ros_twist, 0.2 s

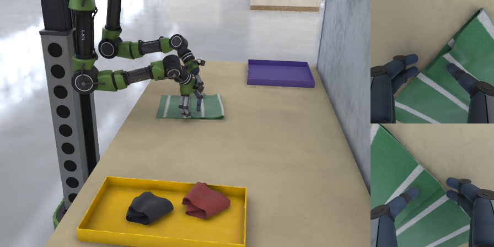R 455 -100 834, 18 1 -98, -55 -83 -11, 46, tips 0 -32 145, 12 31 147, -12 31 147. L 436 147 835, 17 2 -98, 67 -74 11, 46, tips 0 32 145, 12 -31 147, -12 -31 146. Base. Camera 639 -1762 1571, -12 90 -43, 99 13 0

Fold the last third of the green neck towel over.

right_twist: {linear: {x: -0.032, y: -0.004, z: 0.058}, angular: {x: 0.00, y: 0.31, z: -0.05}}
right_gripper: {position: 0.051}
right_thumb: {thumb_x: 0.000, thumb_y: -0.020, thumb_z: -0.003}
right_index: {index_x: 0.000, index_y: 0.018, index_z: 0.000}
right_middle: {middle_x: 0.000, middle_y: 0.019, middle_z: 0.000}
left_twist: {linear: {x: -0.031, y: 0.001, z: 0.060}, angular: {x: -0.03, y: 0.34, z: 0.04}}
left_gripper: {position: 0.051}
left_thumb: {thumb_x: 0.000, thumb_y: 0.024, thumb_z: 0.001}
left_index: {index_x: 0.000, index_y: -0.019, index_z: 0.001}
left_middle: {middle_x: 0.000, middle_y: -0.023, middle_z: 0.000}
cmd_vel: {linear: {x: 0.000, y: 0.000}, angular: {z: 0.00}}
